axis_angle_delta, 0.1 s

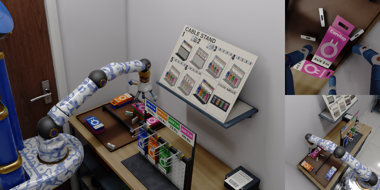R 684 47 111, 1 0 -100, 100 1 1, 95, tips 0 -56 147, 48 28 147, -48 28 147. Base. Camera -404 -1342 1290, 51 67 -54, 79 -61 0

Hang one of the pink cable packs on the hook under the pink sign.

position: 0.2 0.1 -2.5; gripper: 9.2; thumb: 0.0 0.3 0.0; index: -0.2 -0.1 0.0; middle: 0.3 -0.1 0.0
